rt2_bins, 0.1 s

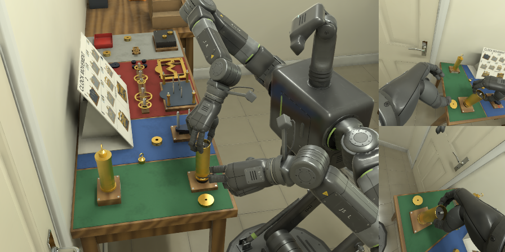R 375 -42 161, 3 -5 -100, 87 49 0, 37, tips 16 20 124, 24 71 125, 7 73 125, -10 43 56, -22 42 51. L 414 175 262, -4 -77 -64, -100 5 0, 56, tips 15 -11 124, 23 -82 126, 6 -83 125, -10 -40 66, -21 -39 60. Base. Camera 795 825 969, -31 -73 -61, -92 40 0

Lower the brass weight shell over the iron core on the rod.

0 128 128 127 127 128 128 196 128 128 128 128 128 128 128 128 128 128 128 128 128 128 128 128 128 128 128 128 128 104 128 128 128 128 128 128 128 128 128 128 128 128 128 128 128 128 128 128
